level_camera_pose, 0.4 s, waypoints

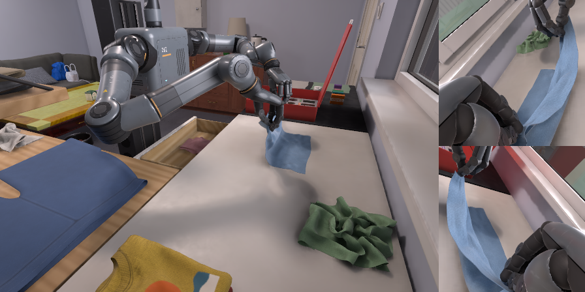R 151 297 707, 9 100 3, 94 -9 32, 0, tips 15 52 118, 24 52 123, 6 58 126, -13 50 121. L 233 293 931, 4 99 -13, -48 13 87, 0, tips 16 -51 119, 24 -56 124, 6 -58 125, -13 -52 121. Base. Camera 1199, 0 47 88, 100 0 0
R538574427509600503594491532000t500500500i500500500m500500500r500500500 L558573483504599487452513587000t500500500i500500500m500500500r500500500 B500500500

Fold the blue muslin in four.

R533579429506600503594493532000t506520489i499483492m500486493 L553578485503599489452511587000t505478487i499518492m500511494r500499500
